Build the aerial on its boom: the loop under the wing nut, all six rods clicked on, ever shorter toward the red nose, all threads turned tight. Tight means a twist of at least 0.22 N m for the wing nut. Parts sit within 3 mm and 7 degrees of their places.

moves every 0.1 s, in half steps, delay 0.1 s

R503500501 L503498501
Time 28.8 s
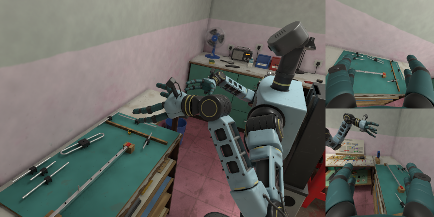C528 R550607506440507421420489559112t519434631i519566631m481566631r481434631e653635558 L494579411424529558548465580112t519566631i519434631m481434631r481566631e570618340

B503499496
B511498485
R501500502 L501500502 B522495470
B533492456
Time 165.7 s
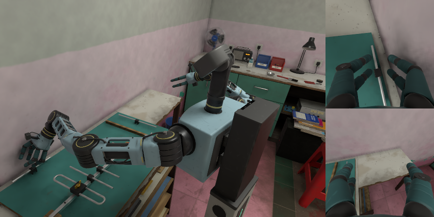C528 R535626589435550558566500575112t519434631i519566631m481566631r481434631e635634532 L364676441448575459426485566033t519525631i519475631m481475631r481525631e443628406

L502514499t500491497i500515496m500514496r500485495
L502516499t500502501i500497501m500497501r500503501
L503516498
L502518496i500493502
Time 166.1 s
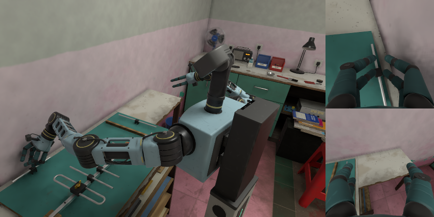C528 R535626589435550558566500575112t519434631i519566631m481566631r481434631e635634532 L364679441448575459426485566015t519517629i519486629m481485629r481514629e443629407

L501520497
L501524497
L502526499
L502522499
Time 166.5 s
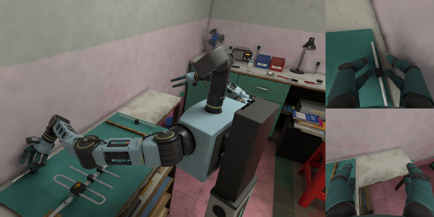C528 R535626589435550558566500575112t519434631i519566631m481566631r481434631e635634532 L364682441448575458426485566026t519522631i519479631m481479631r481521631e444630407

L502514499
hold
hold
hold
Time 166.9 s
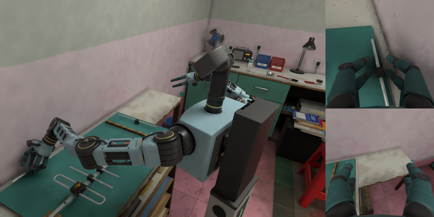C528 R535626589435550558566500575112t519434631i519566631m481566631r481434631e635634532 L364685441448574459426485566026t519522631i519479631m481478631r481521631e444631408

Lm500508500r500492500
Lm500514497r500486497
Lm500514496r500486496
Lm500515494r500484494
Lm500517493r500484493
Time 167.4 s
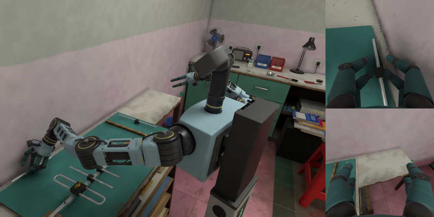C528 R535626589435550558566500575112t519434631i519566631m481566631r481434631e635634532 L364685441448575459426485566026t519522631i519479631m481483631r481516631e444631408

hold
hold
hold
hold
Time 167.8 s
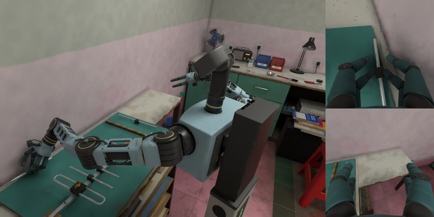C528 R535626589435550558566500575112t519434631i519566631m481566631r481434631e635634532 L364685441448575459426485566026t519522631i519479631m481483631r481515630e444631408

L502492499
L502482499
L504462495500504500500
L507446493500510500500
L513438487500526500500
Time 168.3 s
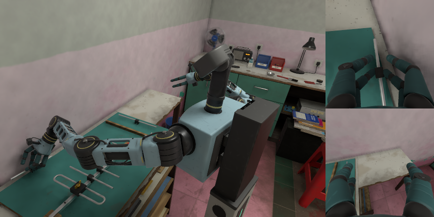C528 R535626589435550557566500575112t519434631i519566631m481566631r481434631e635634532 L365682441447574459427485567026t519522631i519479631m481483631r481515630e444630407

L522438479500540500500
L531448469500554500500
L536456464500564500500
L540464461500570500500
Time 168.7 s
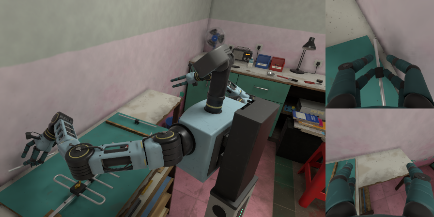C528 R535626589435550557566500575112t519434631i519566631m481566631r481434631e635634532 L368671438438574474446484583026t519522631i519479631m481483631r481515630e443626391

L542468462501572497500
L544470464501572497500
L542472465501572497500
L542472465500572500500
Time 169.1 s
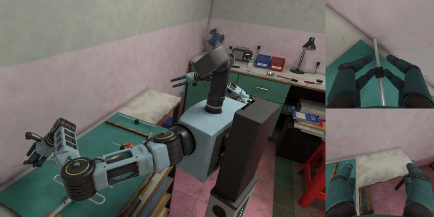C528 R535626589435550557566500575112t519434631i519566631m481566631r481434631e635634532 L375666432433574502485485598027t519522631i519479631m481483631r481515630e449621367

L542472465502572499500
L542472465502574499500
L542474465502574499500
L543474467502570499500
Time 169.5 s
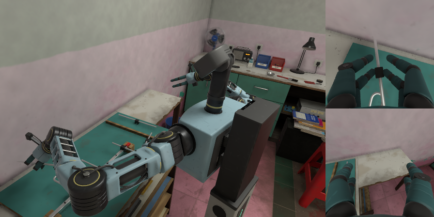C528 R535626589435550557566500575112t519434631i519566631m481566631r481434631e635634532 L383661427440575529528485595027t519522631i519479631m481483631r481515630e459614351

L538474470502564499500e546482460
L529478475503552501500
L520484483503538501500
L513490490502522499500
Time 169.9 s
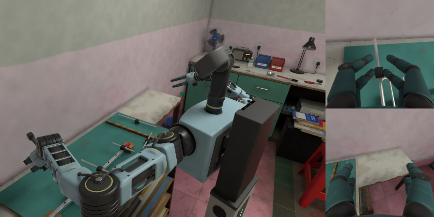C528 R535626589435550557566500575112t519434631i519566631m481566631r481434631e635634533 L389658423454574549560485579027t519522631i519479631m481483631r481515630e468610343

hold
hold
hold
hold
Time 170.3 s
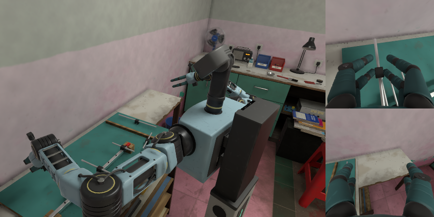C528 R535626589435550558566500575112t519434631i519566631m481566631r481434631e635634533 L390657422458574552565484575027t519522631i519479631m481483631r481515630e470610342

B499497500
B497489500
B493477500
R509502504500500500500 B489464501
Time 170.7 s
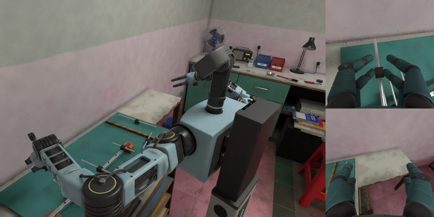C528 R537626590435550558566500575112t519434631i519566631m481566631r481434631e637634534 L392658423458574552565484575027t519522631i519479631m481483631r481515630e471610343

B486454501
B484447501
B483442500
B482440501
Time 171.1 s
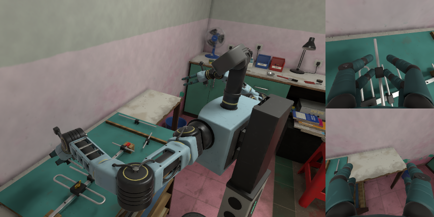C528 R556626602435550557566500575112t519434631i519566631m481566631r481434631e653634544 L411657435458574552565484575027t519522631i519479631m481483631r481515630e488609353

B482440501
B483443501
B485449501
B487457501
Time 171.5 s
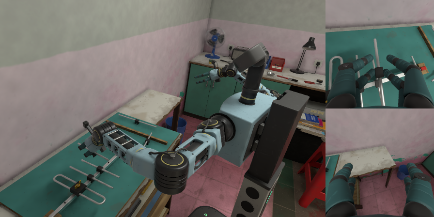C528 R579626616435550557566500575112t519434631i519566631m481566631r481434631e675634558 L434657448458574552564485575027t519522631i519479631m481483631r481515630e511610367

B490467500
B494479500
hold
hold
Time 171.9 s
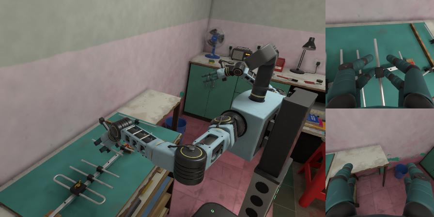C528 R590627623435550557566500575112t519434631i519566631m481566631r481434631e688633567 L445656455457574552564485575027t519522631i519479631m481483631r481515630e524610375

hold
hold
hold
hold
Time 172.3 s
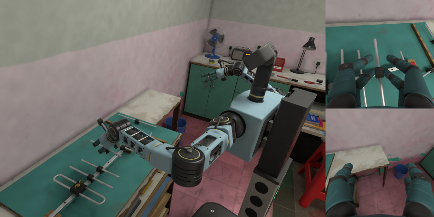C528 R588626622435550557566500575112t519434631i519566631m481566631r481434631e688633567 L444657454458574552564484575027t519522631i519479631m481483631r481515630e524610375

hold
hold
L502508499
L503520501
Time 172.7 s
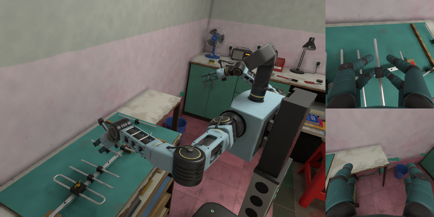C528 R589626622435550557566500575112t519434631i519566631m481566631r481434631e688634567 L444657455458574552564484575027t519522631i519479631m481483631r481515630e524610375

L505538504
L506552506
L506558506
L505556504
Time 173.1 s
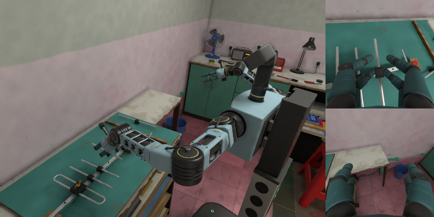C528 R589626622435550557566500575112t519434631i519566631m481566631r481434631e688634567 L445664456458574552564484575027t519522631i519479631m481483631r481515630e524610376

L504542502
L503530501
L502516499
L502508499
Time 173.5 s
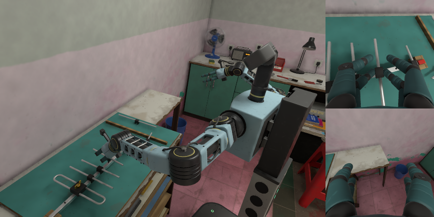C528 R589626622435550557566500575112t519434631i519566631m481566631r481434631e688634567 L445672456458574552564484575027t519522631i519479631m481483631r481515630e522611377

L502504499
hold
hold
hold
L504500500495494503500
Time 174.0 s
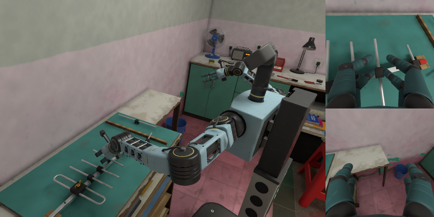C528 R589626622435550557566500575112t519434631i519566631m481566631r481434631e688634567 L445672456458574552564484575027t519522631i519479631m481483631r481515630e522611377

L507502500490488506500
L507508500488484507500
L506512501488484507500
L504516500
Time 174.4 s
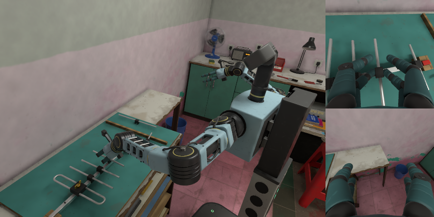C528 R589626622435550557566500575112t519434631i519566631m481566631r481434631e688634567 L446673456453575546560489579027t519522631i519479631m481483631r481515630e522611377

L504516500495494503500
L503512501
L502508499
hold
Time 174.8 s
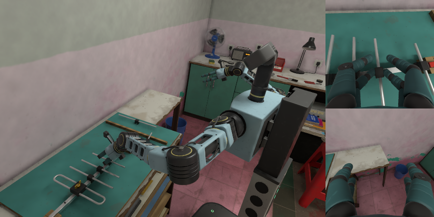C528 R589626622435550557566500575112t519434631i519566631m481566631r481434631e688634567 L446676456449576541556494582027t519522631i519479631m481483631r481515630e521611378

hold
Lm500513495r500489496
Lm500504499r500496499
Lt500501500i500499500m500499500r500501500
Lt500502500i500498500m500497500r500503500
Lt500501500r500502500
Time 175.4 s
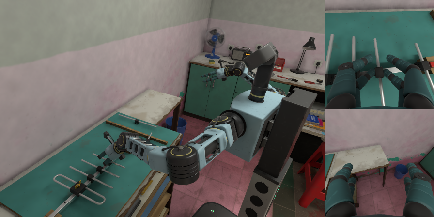C528 R589626622435550557566500575112t519434631i519566631m481566631r481434631e688634567 L446676456449576540556494582027t519522631i519479631m481482631r481516630e521611378

hold
L503496501500498500500
L503476501494484501500
L503458505487472501500m500497500r500504500
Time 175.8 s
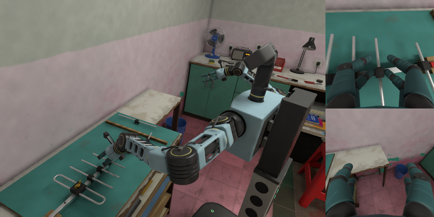C528 R589626622435550557566500575112t519434631i519566631m481566631r481434631e688634567 L446677456449576540556494582030t519523631i519477631m481480631r481518630e521611378

L511460521488472503500r500505500
L518478536t500501500m500497500
L517502532r500503501
L510518517
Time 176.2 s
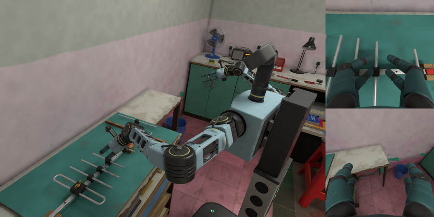C528 R589626622435550557566500575112t519434631i519566631m481566631r481434631e688634567 L447671459444578528544500590030t519523631i519477631m481478631r481521630e518613380

L505526504
L502524499r500501500
L502524496m500499501
L501520497
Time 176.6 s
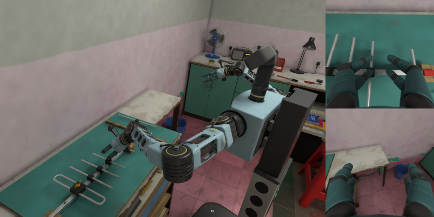C528 R589626622435550557566500575112t519434631i519566631m481566631r481434631e688633567 L448673461443577527544501590031t519524631i519477631m481477630r481523631e517614381

L501502497
L499484494m500498502
L491480477
L483484461
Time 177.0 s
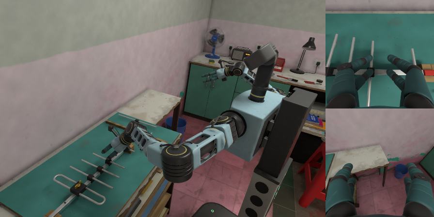C528 R589627622435550557566500575112t519434631i519566631m481566631r481434631e688634567 L448673461443578527544501590031t519524631i519477631m481477631r481524631e517614381

L486502466m500501500
L493520481
L499532494
L502532499
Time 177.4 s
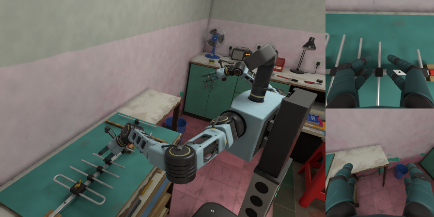C528 R589626622435550557566500575112t519434631i519566631m481566631r481434631e688634567 L446672456443578528544500590031t519524631i519477631m481476632r481524631e519612379

L502522499
hold
hold
hold
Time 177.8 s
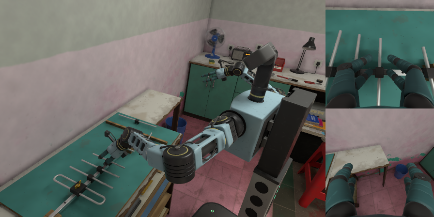C528 R589626622435550557566500575112t519434631i519566631m481566631r481434631e688634567 L446677456443578528544500590031t519524631i519477631m481477631r481524631e518613380

hold
Lm500510500r500491501
Lm500515496r500486497
Lm500515496r500486497
Lm500516494r500485495
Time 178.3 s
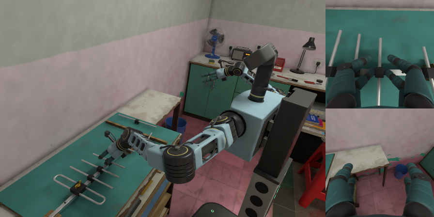C528 R589626622435550557566500575112t519434631i519566631m481566631r481434631e688634567 L446677456443578528544500590031t519524631i519477631m481484631r481517631e518613380

Lm500516493r500484493
Lm500516493r500484493
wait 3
L502494499
L502490499
hold
L503492501
